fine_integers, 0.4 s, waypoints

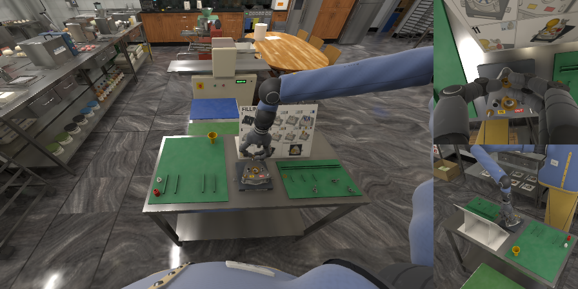R 624 -209 101, 1 1 -100, -17 -99 -1, 8, tips 0 -18 159, 15 13 160, -15 13 160. Base. Camera 137 -9 723, 68 -2 -73, -3 -100 0
62382,-20950,10054,-31222,2658,-79,839,0,-1773,15896,1517,1339,16019,-1517,1293,15999,0,0,0

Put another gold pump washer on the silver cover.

62402,-20968,9366,-31299,2663,-71,0,0,-1522,15711,1517,1086,15910,-1517,1054,15895,5,18,-1
